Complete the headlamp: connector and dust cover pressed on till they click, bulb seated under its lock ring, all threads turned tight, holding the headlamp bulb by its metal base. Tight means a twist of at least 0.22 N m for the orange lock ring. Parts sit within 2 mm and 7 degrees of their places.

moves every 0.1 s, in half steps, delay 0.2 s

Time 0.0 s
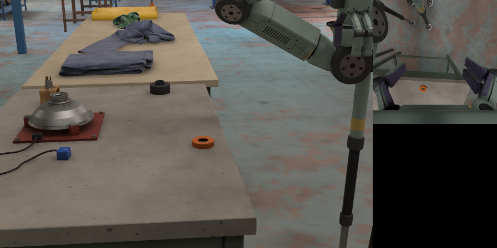C519 R594553543500600500514500401120e531530596

hold
B503498500
B510493500
B520486499
B530480499
B539474499
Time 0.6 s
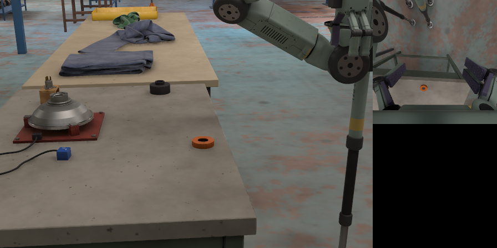C519 R590553545500600500514500401120e527530599

B547469499
B551465498
B554463498
B555463499
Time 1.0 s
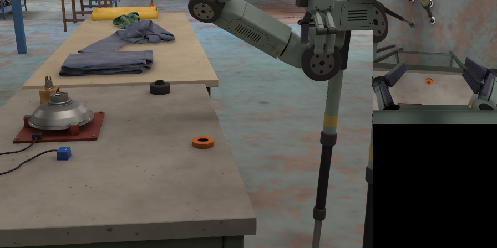C519 R569553555500600500514500401120e506530609

B555464499
B553465499
B547468498
B540473499
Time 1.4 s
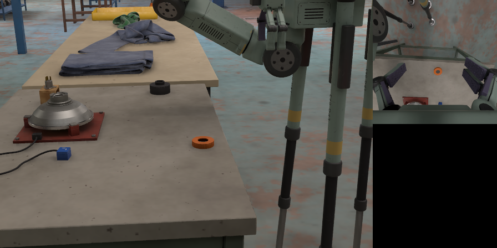C519 R543554568500600500514500401120e481530621

B532478499
B523485499
B513491499
hold
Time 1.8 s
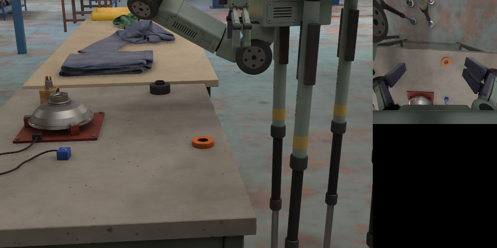C519 R527554576500600500513500401120e466530630

hold
hold
hold
hold
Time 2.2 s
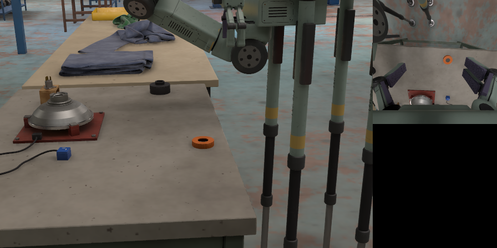C519 R527553576500600500513500401120e465530630

hold
R480500501500500500460
R454500504500502500460
R426502508500504500460e493520560
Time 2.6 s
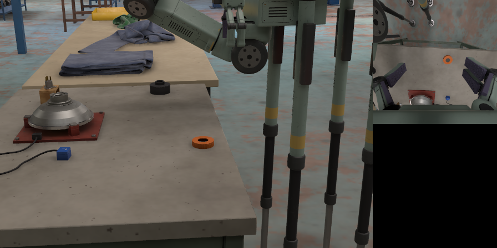C519 R525553576500600500513500401119e464531631

R408502511500506500460e505506592
R397504516500510502460e518494611
R387504520500512502460e522498603
R385506522500512502460e525500589
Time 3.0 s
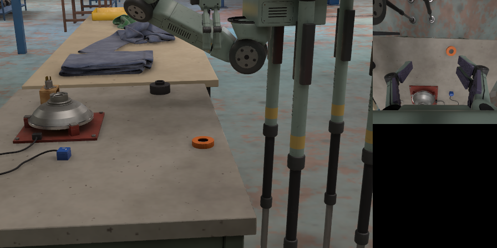C519 R507554579501600500508500400089e465533648

R383506526500512502463e533492584
R387508530500510502500e528498569
R388508532500510502500e529496559
R386512534500512502500e523504547
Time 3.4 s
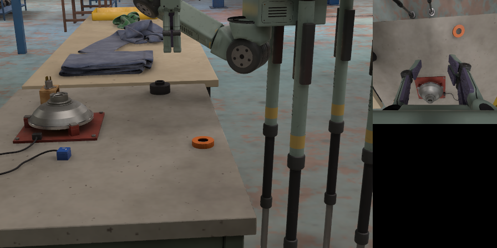C519 R483555584501600500500500400052e470533665

R388510538500512502500e516508537
R392512542500512502500e520498535
R390514546500512502500e518498529
R395514550500512502500
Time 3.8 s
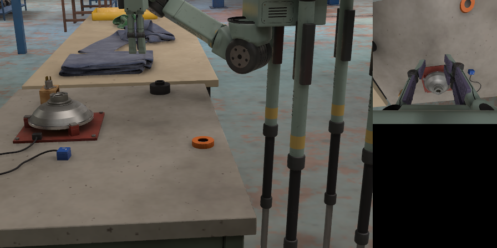C519 R459558593501600500492500400043e475534673

R397514552500510502500
R399516554500510502500e511498513
R399516556500512504500e515488511
R399516562500512504500e504498506
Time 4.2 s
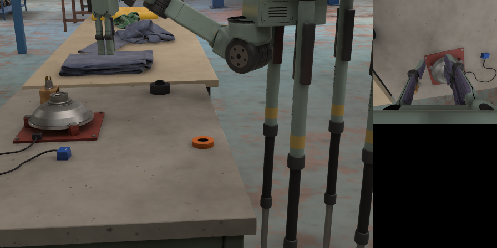C519 R437561604502600500484500401043e476536677

R401518563500512502500e494512500
R404522567500512502500
R408522567500512504500
R410522569502510504500
